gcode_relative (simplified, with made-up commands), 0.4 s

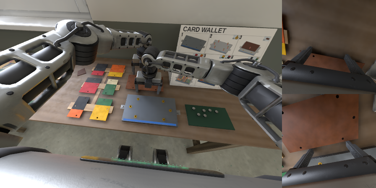R 438 1 18, 0 0 -100, -1 -100 0, 107. L 577 39 18, 0 0 -100, -1 -100 0, 106. Base. Head 5 54. Camera 113 7 433, 58 6 -81, 10 -100 0

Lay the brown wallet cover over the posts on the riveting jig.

T1 G91 G1 X0.5 Y0.3 Z11.8 A0.0 B0.0 C0.0 S106.5
T2 G91 G1 X-1.4 Y-0.3 Z12.0 A0.0 B0.0 C0.0 S106.0
